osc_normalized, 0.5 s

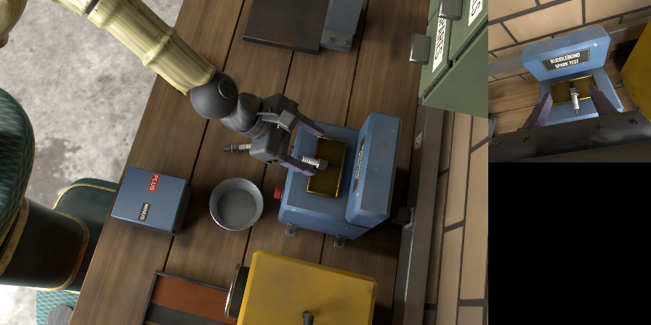R 185 -692 212, 0 -79 -61, -100 1 0, 69. Camera -105 -644 938, 31 9 -95, 24 -97 -2

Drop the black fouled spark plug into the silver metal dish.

[-0.017, -0.144, -0.233, -0.004, 0.001, 0.024, 0.20]
